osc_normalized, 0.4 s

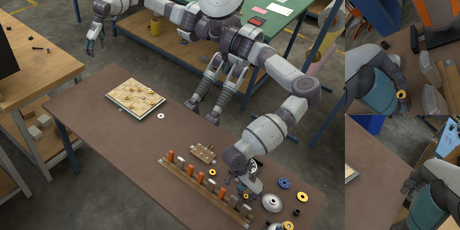R 579 -557 206, 0 0 -100, 99 17 0, 79, tips 21 8 153, 30 108 155, 6 107 155. L 717 635 42, 0 0 -100, 34 -94 0, 15, tips 21 -38 153, 30 -72 155, 5 -74 154. Base. Camera 1453 704 1243, -55 -40 -73, -64 77 6

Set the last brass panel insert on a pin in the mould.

[0.000, 0.000, 0.000, 0.000, 0.000, 0.000, -0.33, 0.000, 0.000, 0.000, 0.000, 0.000, 0.000, 0.000, 0.000, 0.000, -0.057, -0.323, 0.312, 0.000, -0.004, -0.110, 1.00, 0.001, -0.015, -0.001, -0.004, 0.006, -0.001, 0.000, 0.000, 0.000, 0.000, 0.000, 0.000]
